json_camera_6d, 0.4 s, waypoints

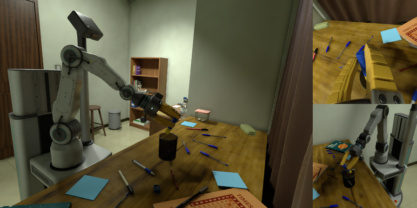R 87 73 755, 86 51 7, -4 20 -98, 30. Camera 403, 5 -98 -21
{"arm": {"position": [0.087, 0.073, 0.755], "rotation": [0.514, -0.836, -0.193, -0.044, 0.199, -0.979], "gripper": 0.030}}

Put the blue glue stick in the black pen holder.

{"arm": {"position": [0.074, 0.111, 0.764], "rotation": [0.514, -0.836, -0.192, -0.044, 0.199, -0.979], "gripper": 0.025}}
